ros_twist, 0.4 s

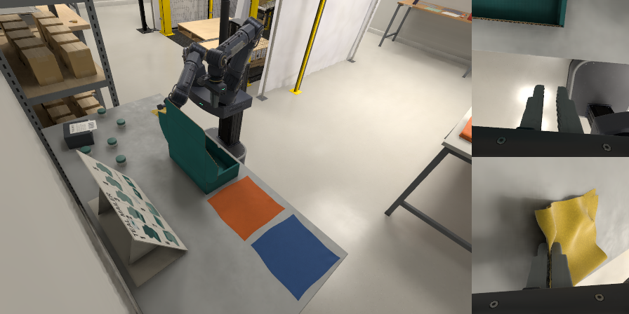R 450 110 25, 0 -60 -80, 0 -80 60, 2. L 363 413 223, 0 0 -100, 0 -100 0, 14. Base. Camera 1037 1215 885, -53 -49 -69, -74 67 10

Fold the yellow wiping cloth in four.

right_twist: {linear: {x: -0.001, y: 0.002, z: 0.000}, angular: {x: 0.00, y: 0.00, z: 0.00}}
right_gripper: {position: 0.014}
left_twist: {linear: {x: 0.000, y: 0.000, z: 0.000}, angular: {x: 0.00, y: 0.00, z: 0.00}}
left_gripper: {position: 0.014}
cmd_vel: {linear: {x: 0.000, y: 0.000}, angular: {z: 0.000}}
